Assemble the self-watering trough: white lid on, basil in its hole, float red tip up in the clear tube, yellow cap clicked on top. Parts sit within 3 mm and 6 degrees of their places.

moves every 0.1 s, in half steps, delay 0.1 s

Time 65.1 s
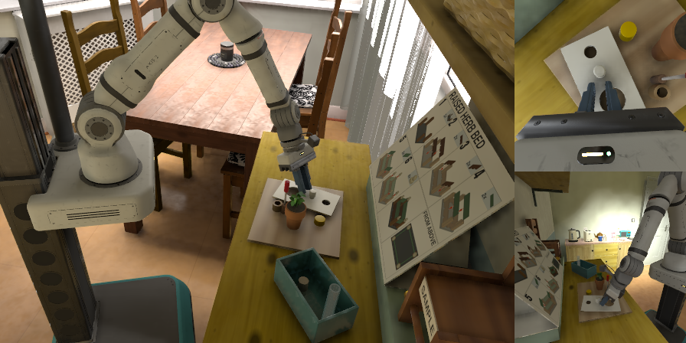C536 R549682484533589468431499428022e479552491

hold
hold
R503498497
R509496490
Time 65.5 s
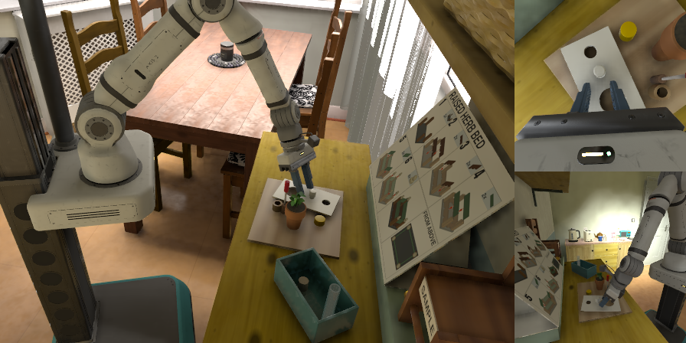C536 R549682484533589468431499427033e479552491

R515496483
R519498479
R518500482
R514502486
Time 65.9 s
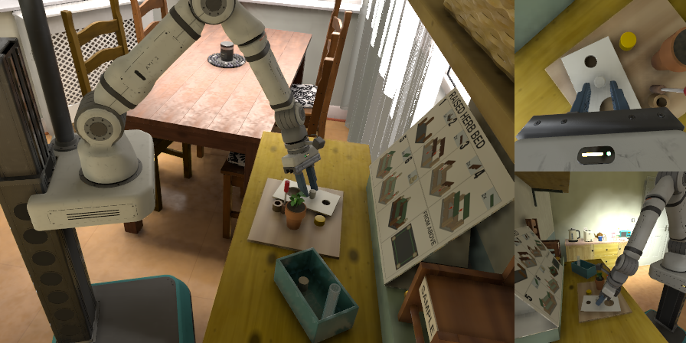C536 R553681480533589468431499428033e480552489

R507502491
hold
hold
R500500500500500500467
hold
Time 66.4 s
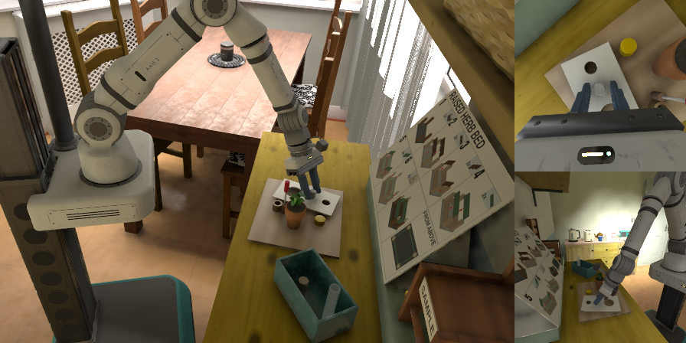C536 R554682478533589468431499427033e481553487

hold
hold
hold
hold
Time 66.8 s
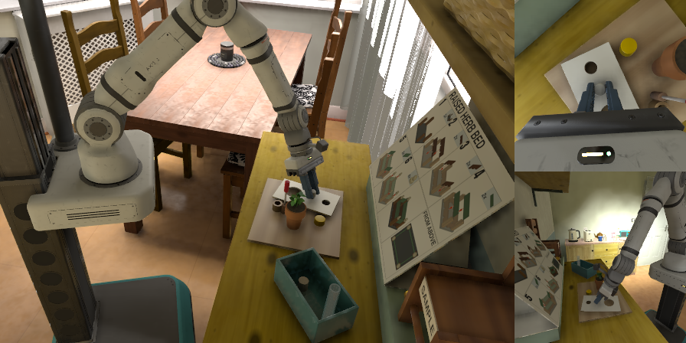C536 R554682478533589468431499427019e481553487

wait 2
R500484500
R500466500
R498442501500502500500
R497424499498506501500
R498408494497514503500
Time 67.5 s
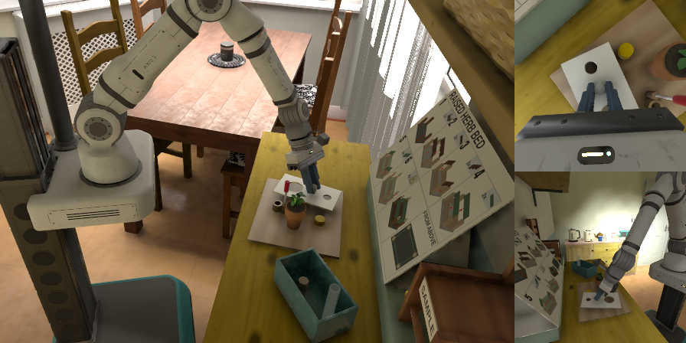C536 R554675478533589468431499428019e477549487

R497400488493520505500
R495408472494522507500
R493424453494520507500
R495444426493520505500
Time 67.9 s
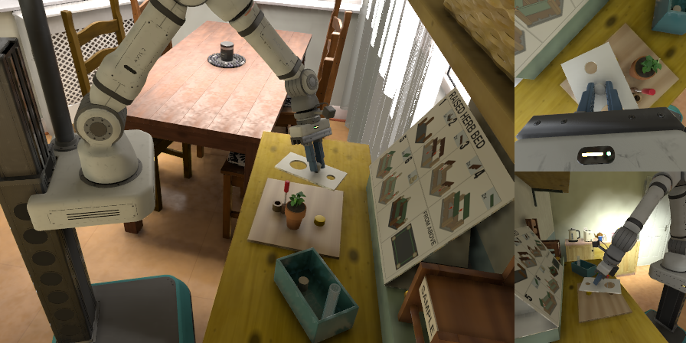C536 R554654475526588461422495437019e468542485

R494462407493522505500
R494476396492524508500
R494482392492524508500
R493486390492524506500
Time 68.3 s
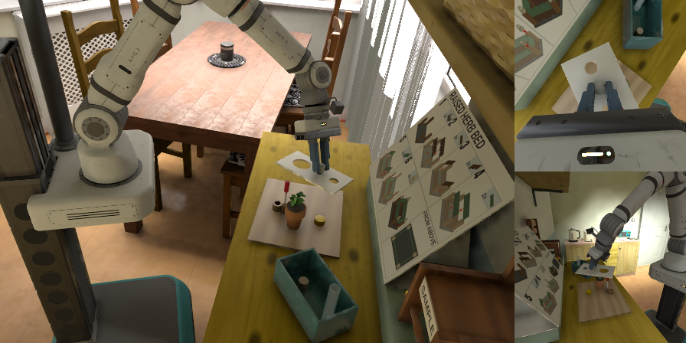C536 R552645456514587453413488451019e467541479

R492484391492524506500
R492484393492524506500
R492486393492522506500
R492494393492522506500
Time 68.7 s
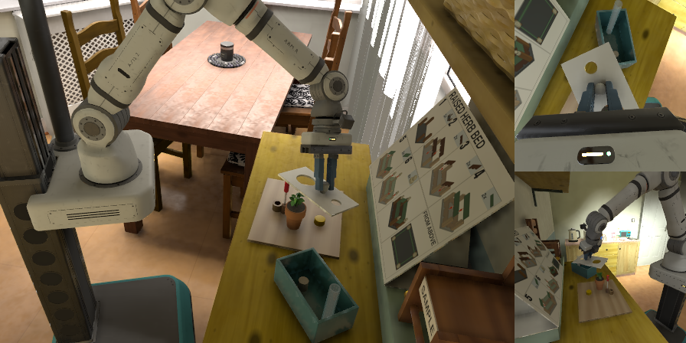C536 R551642433501585447407482469019e471543470

R491506395494524507500
R494520407494522507500
R495528426493516505500
R495524450494510502500
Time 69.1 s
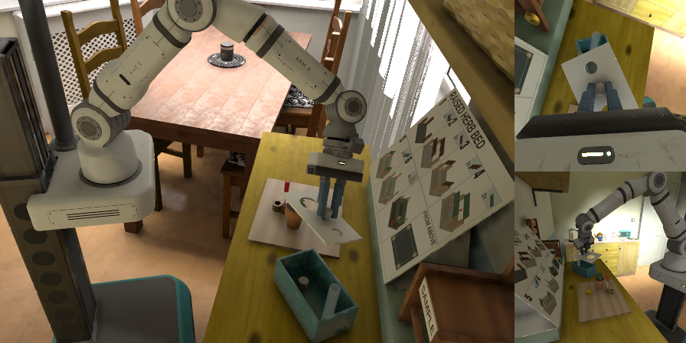C536 R549643410487582445404476486019e477550460

R496518469
R498510486
hold
hold
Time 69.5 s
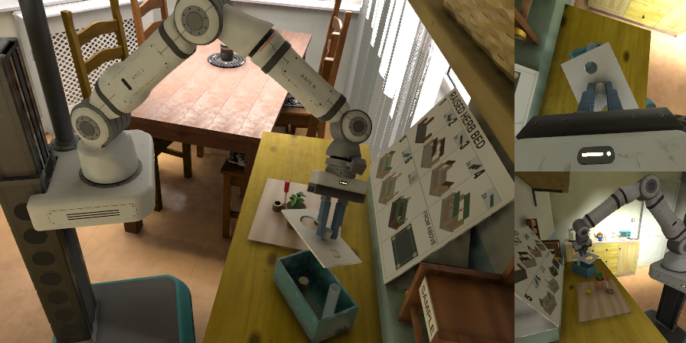C536 R549648402484581443404475491019e480553456

hold
hold
R500500489
R500500474
R500502459
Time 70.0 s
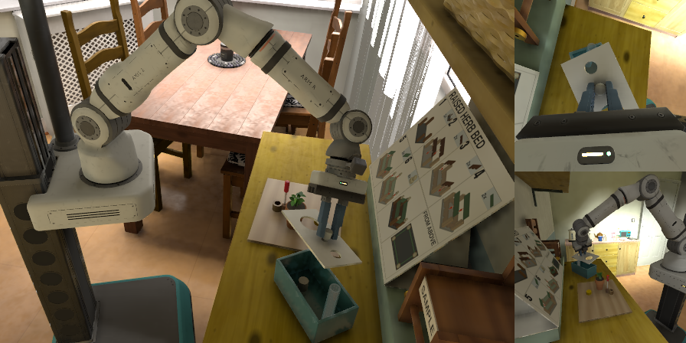C536 R549648401484581443404475491019e480553456

R500504452
R500512452
R499518457502500499500
R499518472
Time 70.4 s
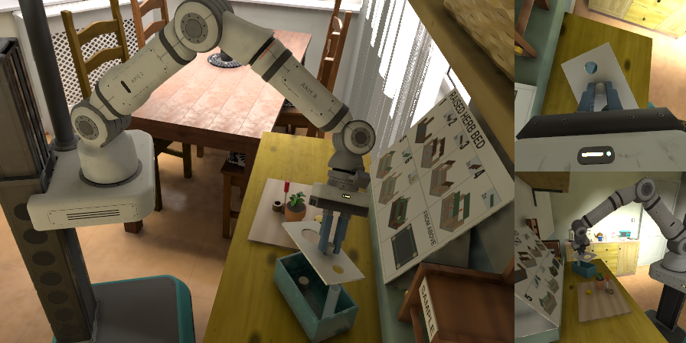C536 R549649392484581443404475491019e481556451

R500518489
R499516498
R497514499
R495506498
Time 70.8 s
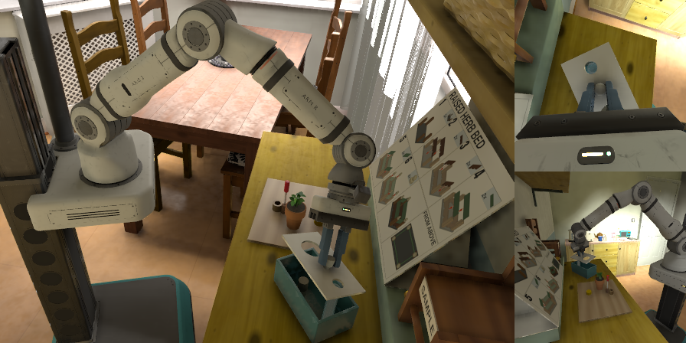C536 R549654388484581444404475491019e482558449

R495500498
R495498498
R495500498501500497500
R495502498504500490500
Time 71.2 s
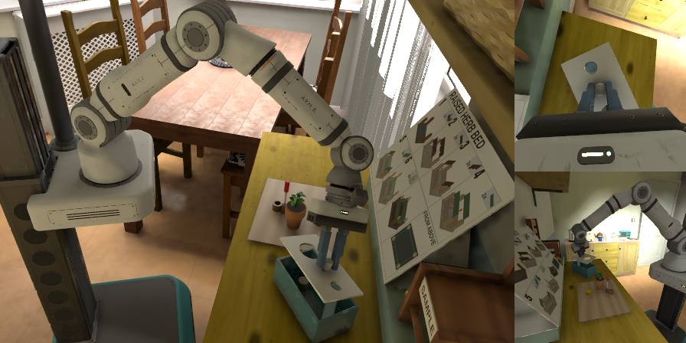C536 R548655387484581444404475491019e482558448

R495504498509500481500
R496510500511502478500
R497512499511502480500
R498518501512500488500
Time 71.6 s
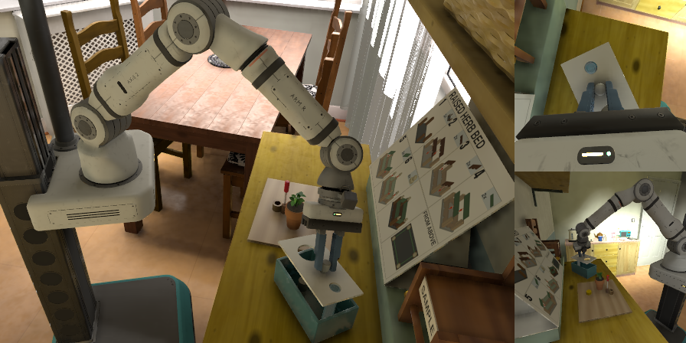C536 R547656387495586449401488489019e478554447

R500520500512500493500
R502524499510502494500
R502526499506502493500
R500526500500500496500
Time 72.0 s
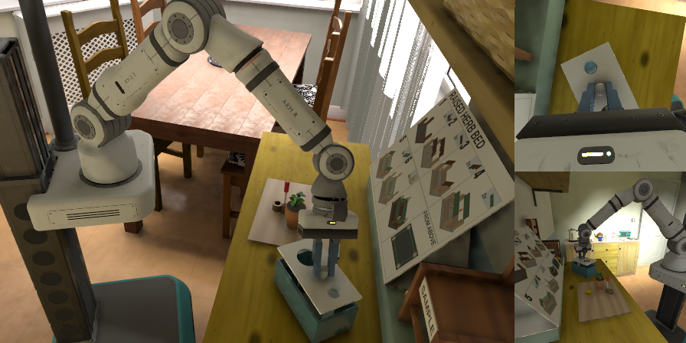C536 R547660387501590456401496490019e477554445

R498526501
R499522503495500498500
R500518500494500496500
R498510501
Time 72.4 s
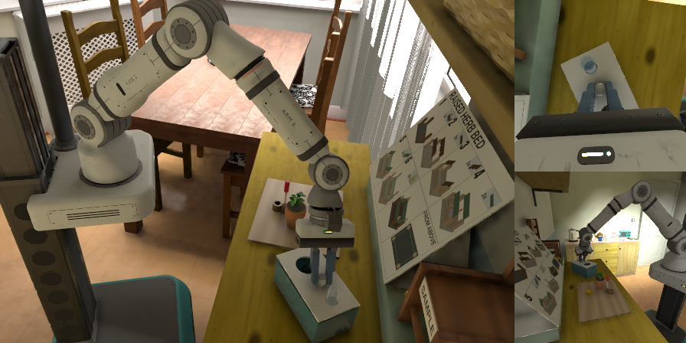C536 R547666387503589455401499490019e478556444

hold
hold
R500500500
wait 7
R500500500500500500510
hold
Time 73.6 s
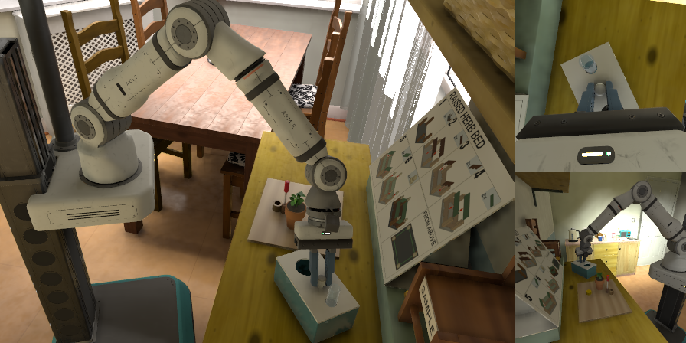C536 R547667387504589454401500490019e478556444

hold
hold
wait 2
R498486501
R500470504
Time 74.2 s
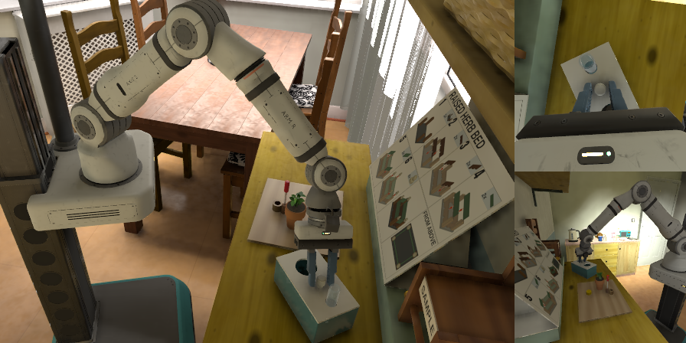C536 R547667387504589454401499490029e479556444

R498452512
R495444524
R491446547498496501500
R487456573500492500509
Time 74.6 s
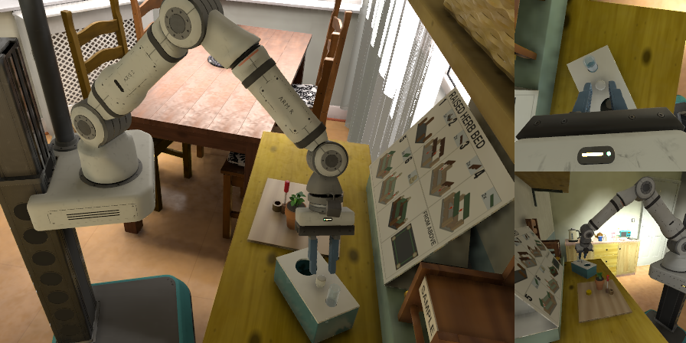C536 R547658390504589454401500490029e474551447

R486468592500484500500
R485478599500478500523
R485486604501478502500
R485492606503478501524
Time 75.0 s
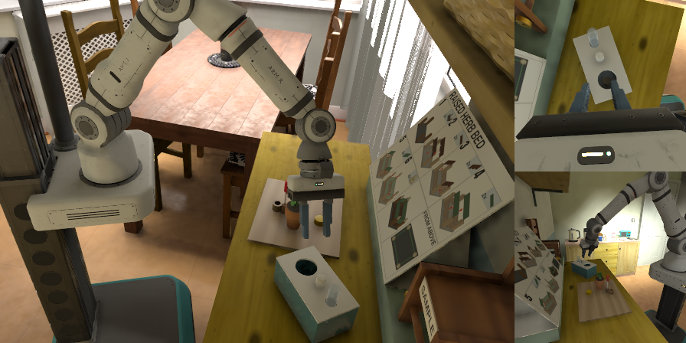C536 R544650408510588454402500478041e467542458

R485498606502476499500
R485500604500476500516
R485504604500476500500
R486510601503476501500
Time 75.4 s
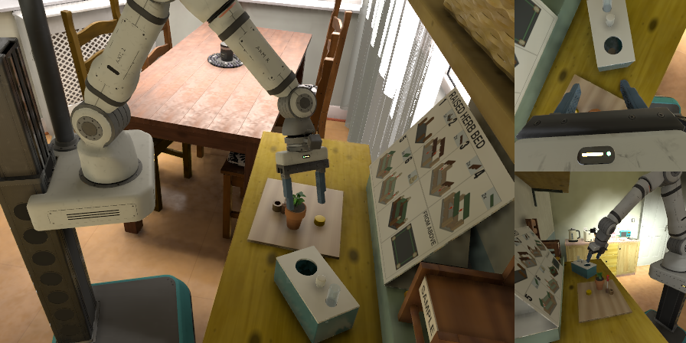C536 R540649431517588457408500462073e460537468

R487516590503480501500
R491522573502486499500
R496526547500492500500
R500526522
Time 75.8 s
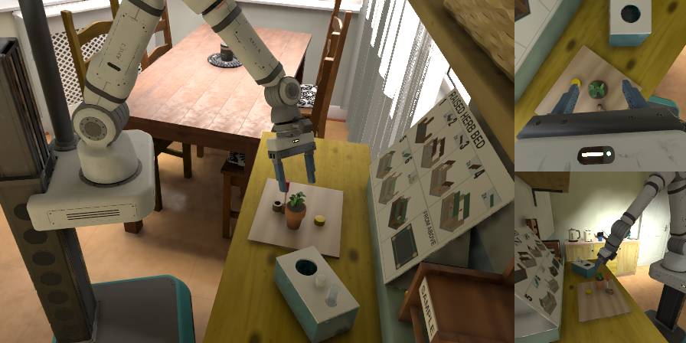C536 R538653451524589460414500448075e457535475

R500516506
hold
hold
hold
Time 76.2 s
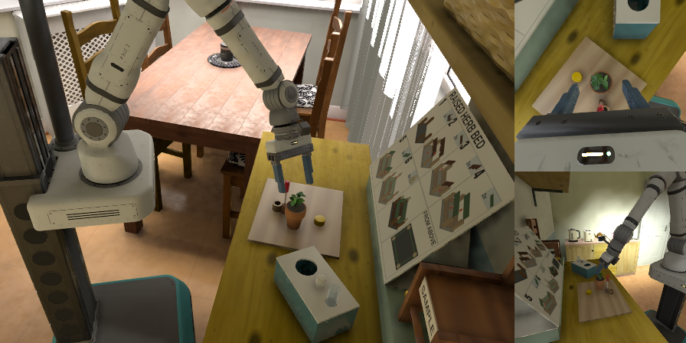C536 R537656454524589460415499447075e459536476

R503514497
R504532494502500499496
R505548491
R504556490500500500493
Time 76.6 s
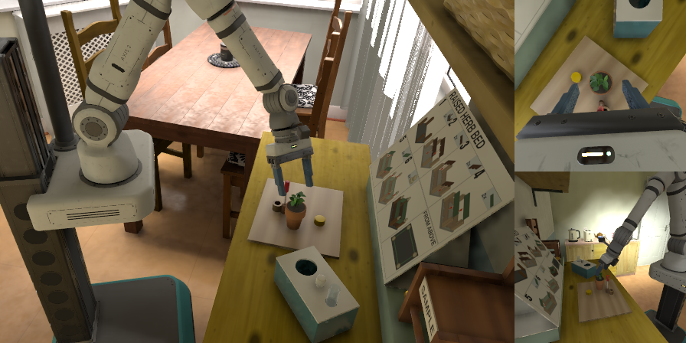C536 R538659453524589461415500447075e462537476

R505552491
R504542494
R502530495
R503520497
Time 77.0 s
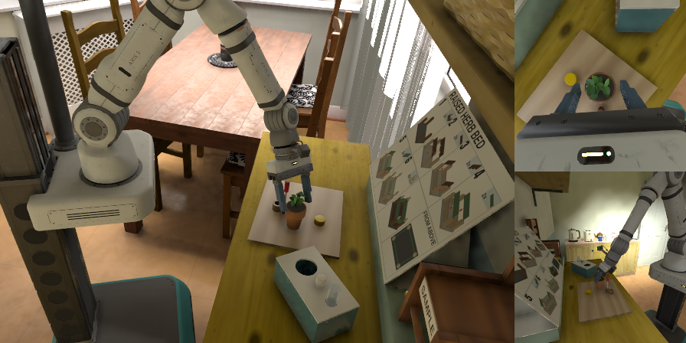C536 R539671452524589461415500447068e470543475

R501510497
hold
hold
hold
